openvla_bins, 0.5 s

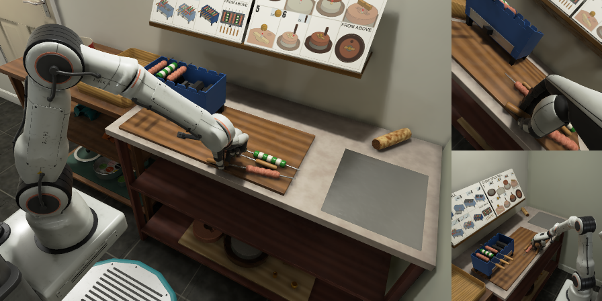R -9 38 1148, -1 70 71, 29 -68 68, 16, tips 21 46 177, 34 82 178, 9 85 178, -14 57 94, -30 56 85. Base. Camera 1678, 3 -75 -66

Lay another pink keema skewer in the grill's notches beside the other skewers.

129 127 128 128 128 128 0 131 156 118 126 118 123 127 114 122 128 128 123 129 129 124 128 128 128
